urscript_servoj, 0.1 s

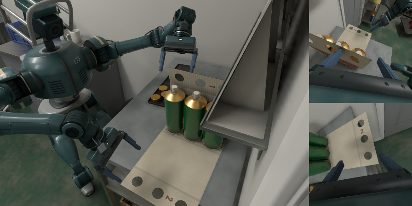R joints 111 28 -111 80 -75 48 42, 622 -67 107, 44 38 -81, 23 -92 -31, 105. L joints 102 53 -67 76 -64 87 -33, 547 254 279, 32 -63 -71, -90 -45 -1, 105. Torso joints 256. Base. Camera 983 -248 656, -59 52 -63, 70 72 -6
servoj([1.9376, 0.4801, -1.9371, 1.4003, -1.3104, 0.8342, 0.7248]) # right
rq_move(12) # right
servoj([1.7800, 0.9306, -1.1632, 1.3200, -1.1188, 1.5123, -0.5695]) # left
rq_move(11) # left
set_torso([0.256])
set_base([0.000, 0.000, 0.0000])

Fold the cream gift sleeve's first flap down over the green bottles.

servoj([1.9366, 0.4796, -1.9367, 1.3985, -1.3094, 0.8347, 0.7230]) # right
servoj([1.7712, 0.9174, -1.1664, 1.3276, -1.1246, 1.4949, -0.5598]) # left
set_base([0.000, 0.000, -0.0001])
